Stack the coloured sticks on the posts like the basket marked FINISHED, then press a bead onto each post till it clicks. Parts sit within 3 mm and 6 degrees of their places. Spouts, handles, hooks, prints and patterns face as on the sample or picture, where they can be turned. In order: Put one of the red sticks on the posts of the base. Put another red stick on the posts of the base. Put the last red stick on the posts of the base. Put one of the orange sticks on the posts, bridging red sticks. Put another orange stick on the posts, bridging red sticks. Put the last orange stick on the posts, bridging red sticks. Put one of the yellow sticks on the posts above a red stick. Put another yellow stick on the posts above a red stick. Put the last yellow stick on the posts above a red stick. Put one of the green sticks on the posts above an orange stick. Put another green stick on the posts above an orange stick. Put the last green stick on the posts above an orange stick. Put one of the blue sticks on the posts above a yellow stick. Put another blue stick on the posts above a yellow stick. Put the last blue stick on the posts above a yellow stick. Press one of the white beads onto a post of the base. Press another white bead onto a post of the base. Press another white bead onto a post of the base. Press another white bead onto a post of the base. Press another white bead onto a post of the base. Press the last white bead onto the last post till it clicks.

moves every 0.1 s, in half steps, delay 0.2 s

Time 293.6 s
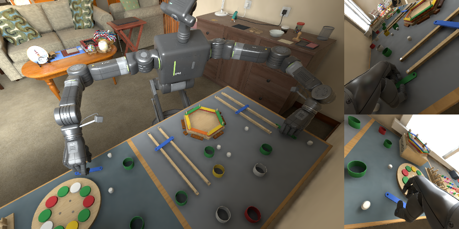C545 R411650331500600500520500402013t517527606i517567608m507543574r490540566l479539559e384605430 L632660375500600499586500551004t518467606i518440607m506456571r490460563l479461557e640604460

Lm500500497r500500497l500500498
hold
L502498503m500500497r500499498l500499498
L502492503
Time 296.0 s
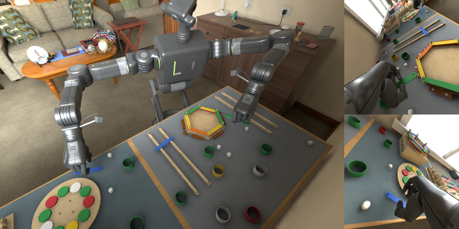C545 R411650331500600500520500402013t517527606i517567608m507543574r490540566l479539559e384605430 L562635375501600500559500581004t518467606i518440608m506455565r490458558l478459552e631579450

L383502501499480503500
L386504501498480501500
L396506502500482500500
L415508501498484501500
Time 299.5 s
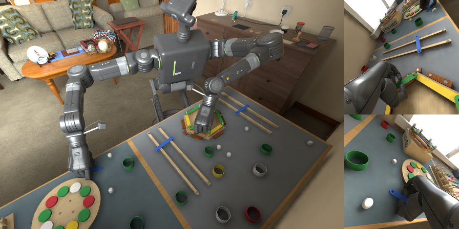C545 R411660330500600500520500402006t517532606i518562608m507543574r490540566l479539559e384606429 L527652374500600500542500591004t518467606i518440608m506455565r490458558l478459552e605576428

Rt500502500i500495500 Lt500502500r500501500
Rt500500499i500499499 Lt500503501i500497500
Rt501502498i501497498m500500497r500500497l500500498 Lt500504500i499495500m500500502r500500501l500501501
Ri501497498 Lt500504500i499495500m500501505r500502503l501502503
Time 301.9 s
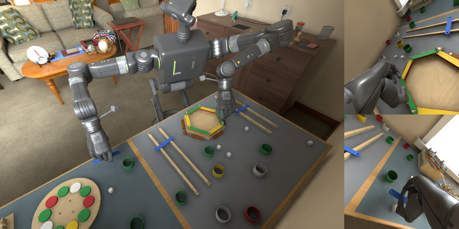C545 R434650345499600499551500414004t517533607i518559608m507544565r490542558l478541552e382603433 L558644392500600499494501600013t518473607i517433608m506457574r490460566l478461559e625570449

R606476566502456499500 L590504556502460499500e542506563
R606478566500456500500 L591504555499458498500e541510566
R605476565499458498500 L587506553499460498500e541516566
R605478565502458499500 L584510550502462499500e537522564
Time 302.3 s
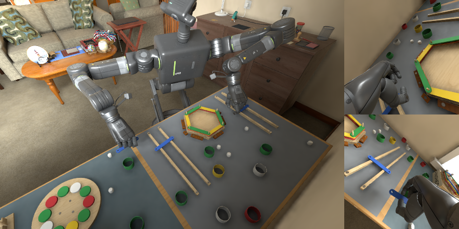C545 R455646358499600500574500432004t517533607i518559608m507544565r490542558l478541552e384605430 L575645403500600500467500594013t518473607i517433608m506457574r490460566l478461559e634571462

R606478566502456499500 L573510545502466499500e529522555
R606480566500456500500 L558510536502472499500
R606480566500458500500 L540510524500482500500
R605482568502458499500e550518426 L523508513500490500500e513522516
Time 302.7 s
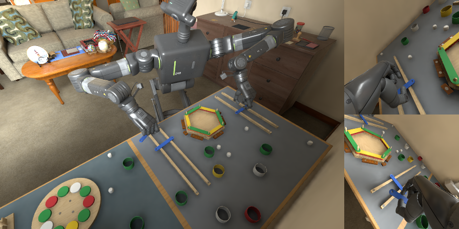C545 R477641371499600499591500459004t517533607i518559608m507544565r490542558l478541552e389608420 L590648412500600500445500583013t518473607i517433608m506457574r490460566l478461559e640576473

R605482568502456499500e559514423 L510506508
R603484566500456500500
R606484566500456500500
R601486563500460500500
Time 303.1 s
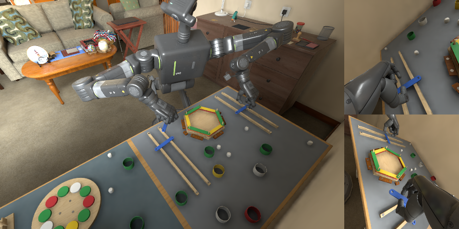C545 R497639384499600499599501487004t517533607i518559608m507544565r490542558l478541552e400612405 L592649413500600500443500582013t518473607i517433608m506457574r490460566l478461559e642579475

R587490555502464499500
R570496545502472499500
R543506529502482499500
R519512514
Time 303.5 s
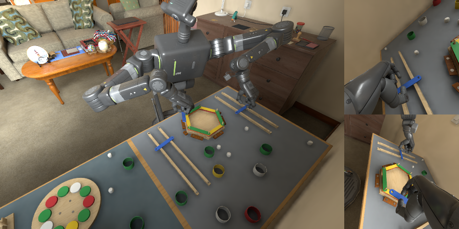C545 R514637394499600500600501509004t517533607i518559608m507544565r490542558l478541552e416615392 L592649413500600500443500582013t518473607i517433608m506457574r490460566l478461559e641579475

R503508505499498498500
hold
R498498501
hold
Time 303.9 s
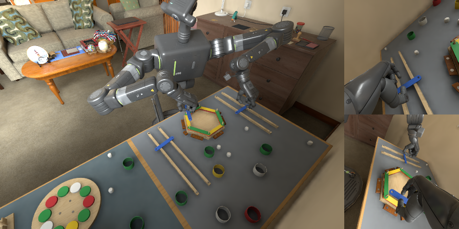C545 R515639395500600500599500511004t517533607i518559608m507544565r490542558l478541552e418616391 L592649413500600500443500582013t518473607i517433608m506457574r490460566l478461559e641579475

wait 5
R498500501
hold
hold
R498498501
hold
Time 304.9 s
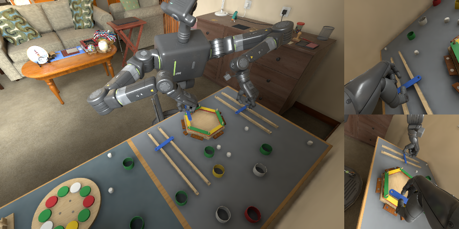C545 R515639395500600500599500511004t517533607i518559608m507544565r490542558l478541552e418616391 L592649413500600500443500582013t518473607i517433608m506457574r490460566l478461559e641579475

hold
R498510501503500501500 L498510501
R500522500506502501500 L497522499
R502532499507502500500 L496532501
R502532499507502500500e494512506 L498530501e503524486
R500528500504502499500 L499526503e506526491
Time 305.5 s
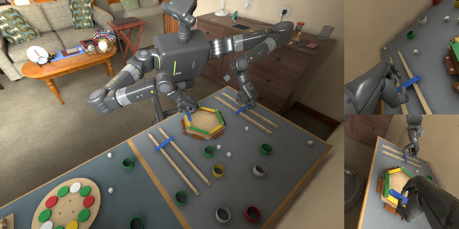C545 R515643394499600503599500510004t517533607i518559608m507544565r490542558l478541552e418618392 L592652413500600500443500582013t518473607i517433608m506457574r490460566l478461559e641580473

R498522501 L499518503e504526492
R498516501 Le504518495
R498512501 L498502501
hold
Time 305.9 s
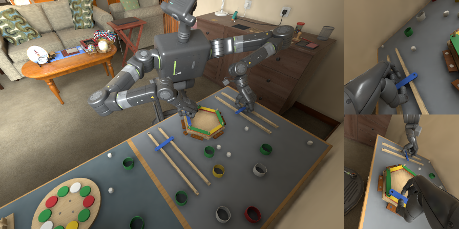C545 R515648394500600505600500510004t517533607i518559608m507544565r490542558l478541552e417619393 L592657413500600500443500582013t518473607i517433608m506457574r490460566l478461559e642585472

R499502503
hold
hold
hold
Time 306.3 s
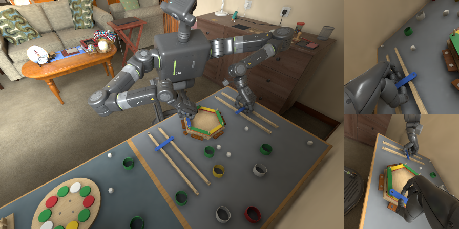C545 R515649394500600505600500510004t517533607i518559608m507544565r490542558l478541552e416620393 L592657413500600500443500582013t518473607i517433608m506457574r490460566l478461559e642585472

R500504500497500499500 Lt500495500i501505500
R501510502
R499512503496500501500 Li500505500
R499508503496500501500t500502499 Lt500498500i500505500
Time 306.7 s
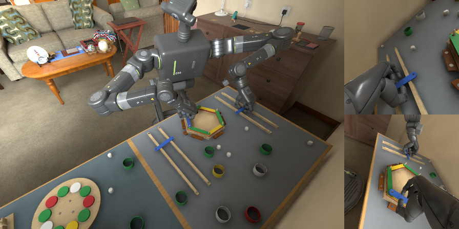C545 R515650394500600504600500510004t517533607i518559608m507544565r490542558l478541552e416620393 L592657413500600500443500582008t518469607i518437608m506457574r490460566l478461559e642585472

R498504501t500501499i500499499 Li500505500
Rt500499500i500501500 Lt500498500i501505500
Rt500498500i500502500 Lt500500499i500501499
Rt500497500i500502500 Lt500498498i500503498m500500497r500500497l501500497
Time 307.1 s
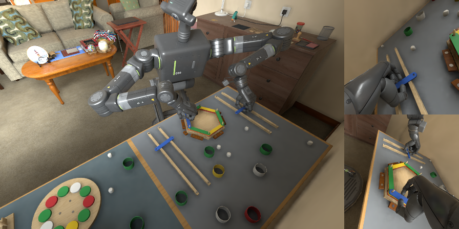C545 R515651394499600502600500510005t517532607i518560608m507544565r490542558l478541552e416621394 L592657413500600500443500582004t518468607i518441609m506457574r490460566l478461559e642585472

Rt500494500i499507500m500499504r500500502l500499502
Rt500496500m500500506l501498503 Lt500496498i501504498m500500497r500500497
Rt500498500m500500506r500499506l501499505 Li501505498m500500497r500500497l501500498
Rm500500505 Lm500500497l500500498
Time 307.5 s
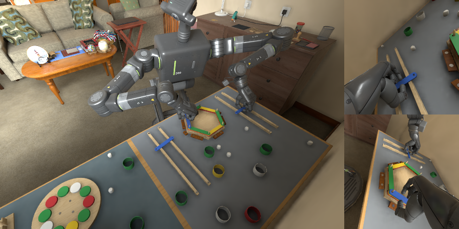C545 R515651394499600502600500509013t517527607i517566608m507543568r490541559l478540554e416621394 L592657413500600500443500582004t518468606i518441608m507456571r490460563l479461557e642585472

Rr500499505l500500503 Lm500500497r500500497l500500498
Rm500500502r500500502
Rr500500501l500500502 Lm500500497r499499498l500499498
Rr500500501
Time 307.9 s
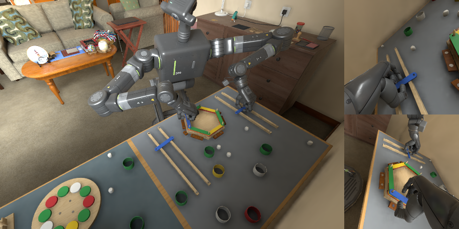C545 R515651394499600502600500509014t517527607i517567608m507543573r490540565l479539558e416621394 L592657413500600500443500582004t518467606i518441608m507456567r491460559l479461554e642585472

hold
R497492499 L501496502m500499499r500499499l500499499
R495480496500504500500 L501488502
R486468486499514498500 L498482501
R475464473499524498500 L494476499
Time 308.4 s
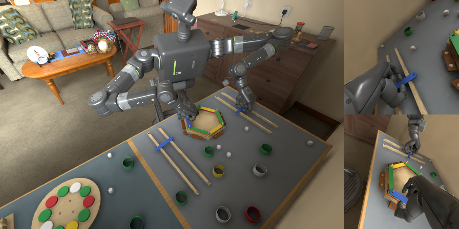C545 R515651394499600502600500509014t517527607i517567608m507544574r490540566l479539560e416620394 L592656413500600500443500582004t518467606i518441608m507456565r490459558l478459552e643585472

R465470461500532500500m500500501 L485472491
R459480453500538500500 L469468475
R456488448498542501500 L449464459e458458429
R453494447498542501500 L429462444e445452409
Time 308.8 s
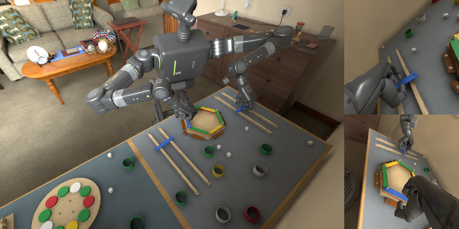C545 R510645388500600502600500493014t517527607i517567608m507544574r490540566l479539560e410617397 L590652412500600500443500582004t518467606i518441608m507455565r490458558l478459552e641582470

R454496449498542501500 L418460434e429454400
R454498449500542500500 L410462430e422464400
R455500450500544500500 L409462428e415466408
R454506449498544501500 L409466428e413474416
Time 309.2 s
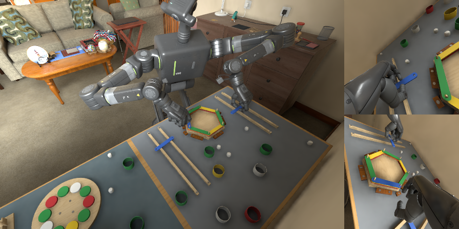C545 R501644378500600501594500466014t517527607i517567608m507544574r490540566l479539560e404615402 L577645400501600500442500582004t518467606i518441608m507455565r490458558l478459552e629573452

R455508450498542501500 L411468427e413484423
R457510449498542501500 L409472428e413488430
R460510454498538501500 L419478436
R467512462498532501500 L430486445
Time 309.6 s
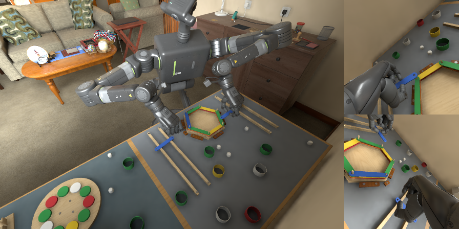C545 R492646368500600501580500441014t517527607i517567608m507544574r490540566l479539560e399614406 L559639386501600500443500582004t518467606i518441608m507455565r490458558l478459552e612569437

R476512475498524501500 L454498463
R487510484498516501500 L478508481
R496506493 L495510496
R499502498 L501506502
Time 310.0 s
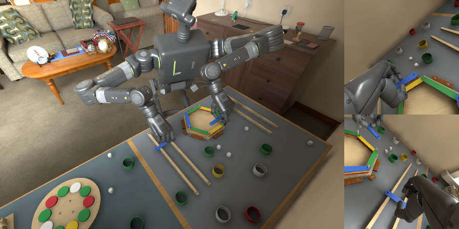C545 R486648361500600501567500425014t517527607i517567608m507544574r490540566l479539560e398614408 L547638376501600500443500582004t518467606i518441608m507455565r490458558l478459552e602570429

R501498502
hold
hold
hold
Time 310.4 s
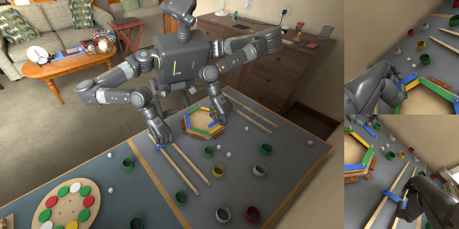C545 R486649360500600500565500424014t517527607i517567608m507544574r490540566l479539560e398614408 L547639376500600500443500582004t518467606i518441608m507455565r490458558l478459552e602570429

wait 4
R502498503
Lt500497499i501506497r500499500
hold
hold
R504508502 L504510502499498503500
R504522502 L504522502498498504500
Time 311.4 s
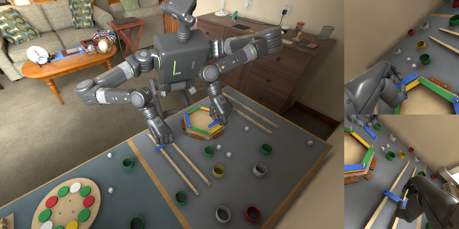C545 R486649360500600500565500424014t517527607i517567608m507544574r490540566l479539560e398614408 L547639376500600500443500582004t518468607i518442608m507455565r490458558l478459552e602570429

R504530502 L505534504496500505500
R503528501 L504534502496500505500e507518496
R501522502 L502528503498500504500e505512497
R501518502 L502522503
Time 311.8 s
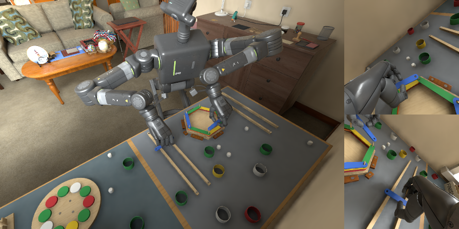C545 R486654360500600500565500424014t517527607i517567608m507544574r490540566l479539560e398616408 L547644376498600498442500582004t518468607i518442608m507455565r490458558l478459552e603573428

L499516503
R501502502 L501512502
L501506502
hold
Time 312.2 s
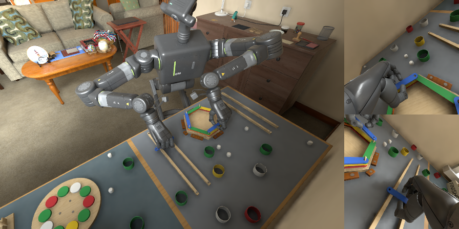C545 R486657360500600500565500424014t517527607i517567608m507544574r490540566l479539560e398617408 L547648376497600498442500582004t518468607i518442608m507455565r490458558l478459552e603575428

hold
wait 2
L501488502
L501476502
L501462502
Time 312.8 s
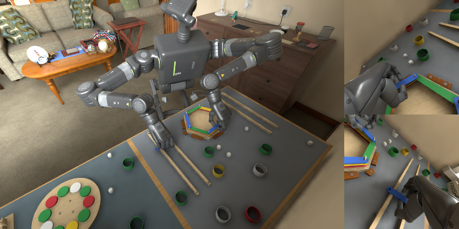C545 R486657360500600500565500424014t517527607i517567608m507544574r490540566l479539560e398617408 L547649376497600498442500582004t518468607i518442608m507455565r490458558l478459552e603575427

L502460503
L501466502
L502476503
L501486502
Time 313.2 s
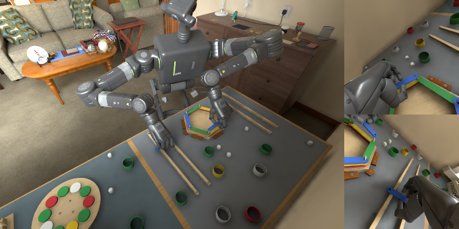C545 R486657360500600500565500424014t517527607i517567608m507544574r490540566l479539560e398617408 L547642376497600498442500582004t518468607i518442608m507455565r490458558l478459552e604572429

hold
hold
hold
hold
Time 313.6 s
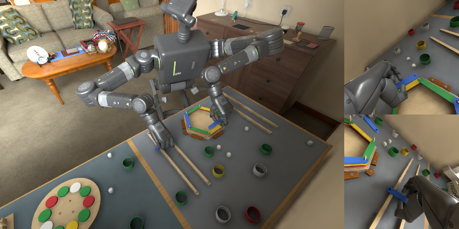C545 R486657360500600500565500424014t517527607i517567608m507544574r490540566l479539560e398617408 L547641376497600498442500581004t518468607i518442608m507455565r490458558l478459552e604572430

Lt501496497i501504498
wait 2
Rt500505500i501494500 L501504502498500504500
L501514502496500508500
Ri501494500 L502522503494500513500e517516503
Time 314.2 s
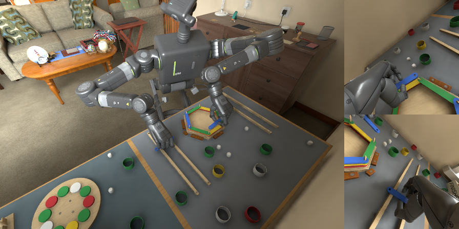C545 R486657360500600500565500424013t517527607i517567608m507544574r490540566l479539560e398617408 L547641376497600498442500582004t519468607i519441608m507455565r490458558l478459552e604572430

Rt500502500i500494500 L502524503494500513500
Ri500494500 L501520502495500511500
Rt500498499i500499499 L501520502
Rt501501498i501498497m500500498r500500498l500500498 L501518502
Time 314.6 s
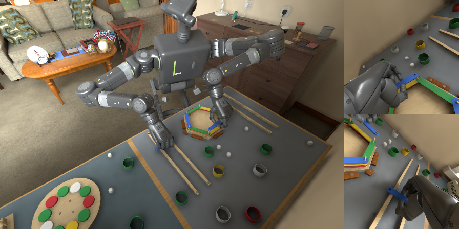C545 R486657360500600500565500424005t517532607i518559609m507544574r490540566l479539560e398617408 L547645376489599495442498582004t519468607i519441608m507455565r490458558l478459552e608575430

Rt501503498i501498497m500500497r500500497 L501514502
Rt501504499i501497499m500500497r500500497l501500497 L501506502
Rt500503499m500500497r500500497
Ri500495498m500500497r500500497l501501498
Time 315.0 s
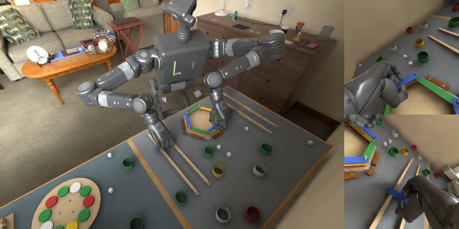C545 R486657360500600500565500424005t518532606i519559607m507544572r490540564l478539558e398617408 L547648376488599494442498582004t519468607i519441608m507455565r490458558l478459552e608577430

Rm500500497r500500497l500500498
Rm500500497r500500497l500500498 L501498502
hold
Rm500500497r500501498l500501498
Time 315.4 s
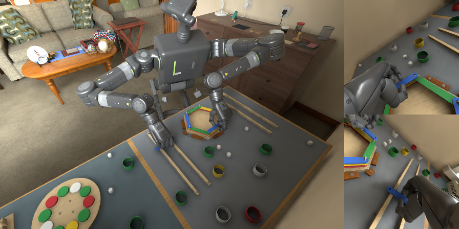C545 R486657360500600500565500424004t518533606i518559608m507544568r490540561l479540555e398617408 L547648376488599494442498582004t519468607i519441608m507455565r490458558l478459552e608577430

hold
hold
Rm500501499r499501499l500501499 L501504502501500497500
L501510502502500496500
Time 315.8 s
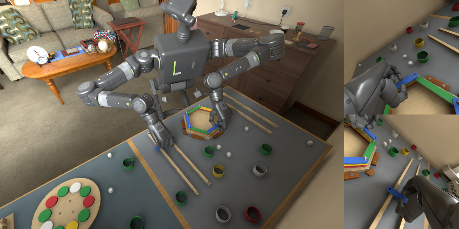C545 R486657360500600500565500424004t518533606i518559608m507544565r490541558l479541553e398617408 L547649376488599494442498582004t519468607i519441608m507455565r490458558l478459552e608577429

L501512502504500495500
L501508502t500497498i500503498
L501504502t500499499i500501499
Lt500501500i500499500
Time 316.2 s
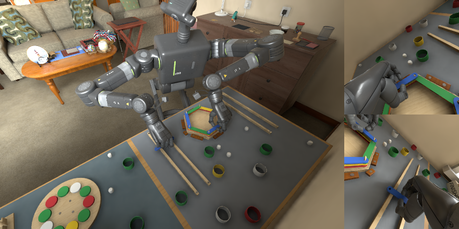C545 R486657360500600500565500424005t518533606i518559608m507545564r490542558l478542552e398617408 L547651376491599496442498582004t519468607i518441608m507455565r490458558l478459552e607578428

Lt500502500i500499500
Lt500503500i500498500
Lt499506501i499493500m500501504r500500502l500500502
Lt499503500m500500506r500500504l500500503
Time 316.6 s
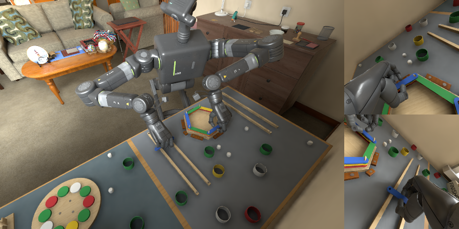C545 R486657360500600500565500424005t518533606i518559608m507545564r490542558l478542552e398617408 L547651376491599496442498582007t518470607i519440608m507455565r490458558l478459552e606578428

Lm500501507r500500504l500501503
Lm500500505r500502506l500500503
Lr500502504l501502503
Lm500500502r500501503l501502503
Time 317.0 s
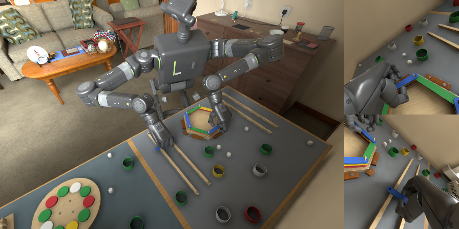C545 R486657360500600500565500424005t518533606i518559608m507545564r490542558l478542552e398617408 L547651376491599496442498582013t518473607i518434608m507457572r490458563l478460556e606578428

Rt499501499r500501500 Ll501501503
Lr500500501
hold
R501494502 L506492501t499503500i499497500
R501488502 L513482501500498500500
R502480503 L531474496500496500500
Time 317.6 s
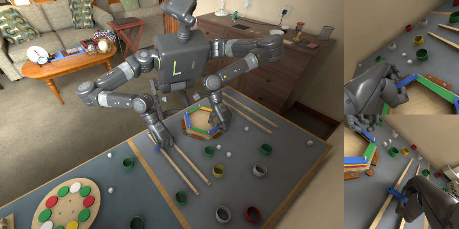C545 R486657360500600500565500424005t518532606i518559608m507545564r490542558l478542552e398617408 L547651376491599496442498582013t517473607i518433608m507457574r490460566l479461560e607578428

R503476505499498498500 L555472492500490500500e529484526
R508476509500492500500 L580474488501486497500
R515476516500484500500 L600478484501484497500
R525476524500474500500 L609486480501484497500
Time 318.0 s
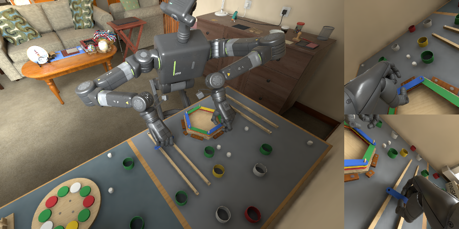C545 R487653360500600500567500425005t518532607i518559608m507545564r490542558l478542552e398616408 L556646374491600495438498578017t517475607i517431608m507457574r490460566l479461560e612575433

R535476532500466500500e512492485 L614490480502482499500e548506540
R541476537500460500500 L612494481502482496500e541504537
R543476539500458500500 L614494480502482496500e534504533
R542478542500458500500 L612498481501482497500e531510530
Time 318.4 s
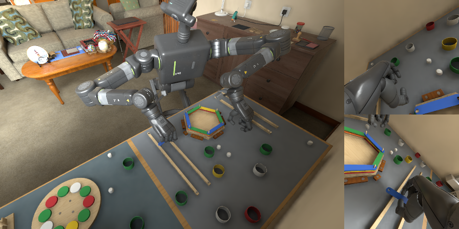C545 R492650365500600500578500438005t518532607i518559608m507545564r490542558l478542552e400614405 L575644370493600496430498572017t517475607i517431608m507457574r490460566l479461560e621576441

R541478540500458500500 L612500481501482497500
R544480541500458500500 L612502481501482497500
R543480539500458500500 L612502481502482496500
R543480539500458500500 L612502481503482498500e515514512
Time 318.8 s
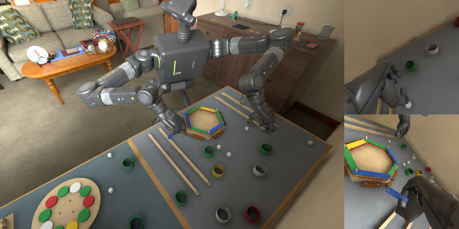C545 R500646372500600500593500462005t518532607i518559608m507545564r490542558l478542552e405615401 L597644366495600496422499563017t517475607i517431608m507457574r490460566l479461560e627579446

R541480540500458500500 L612504481502482499500e510510508
R543482539500456500500 L612504481501482497500
R543482539500456500500 L612506481501482497500
R541484540500458500500 L609508480502482496500
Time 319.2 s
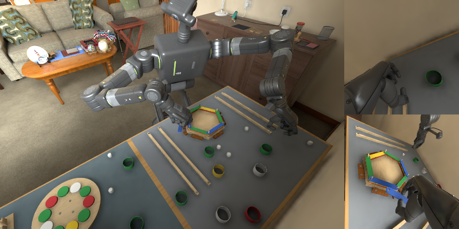C545 R508643379500600500599500490005t518532607i518559608m507545564r490542558l478542552e412615395 L618645362497600498415498553017t517475607i517431608m507457574r490460566l479461560e630581449

R541484540502458499500 L609510480502482496500
R541484540502458499500 L596510482502484496500
R541486540500458500500 L578510487501488497500e491518479
R541484540499458498500 L556508490499490498500e491514482
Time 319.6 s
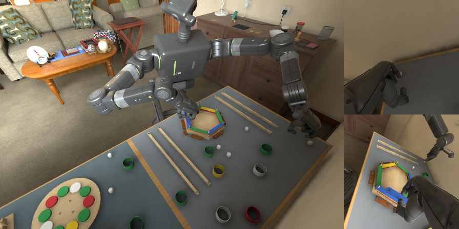C545 R516640387500600500598500518005t518532607i518559608m507545564r490542558l478542552e422616389 L640647358499600500410499543017t517475607i517431608m507457574r490460566l479461560e630586447

R541486540500458500500 L534506494499494498500e492510484
R541486540500458500500 L516504499
R541488540500458500500
R540488538500458500500
